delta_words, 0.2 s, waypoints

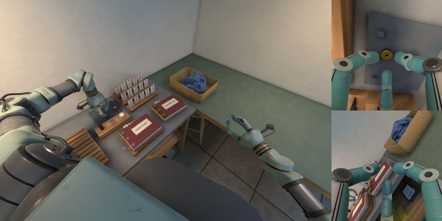R 333 505 382, -39 2 92, 10 99 2, 26, tips 0 -21 146, 18 10 146, -18 11 146. L -388 594 514, 0 100 0, -100 0 7, 29, tips 0 23 147, 20 -11 146, -20 -11 146. Base. Head 28 48. Camera 646, 0 75 66, 100 0 0

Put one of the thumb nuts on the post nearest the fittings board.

R right 0 tipnear 1 open 1t500499499i500500500m500500500 L right 1 down 23 away 1 open 1t500500500i500500500m499500500 B500500500 E495500
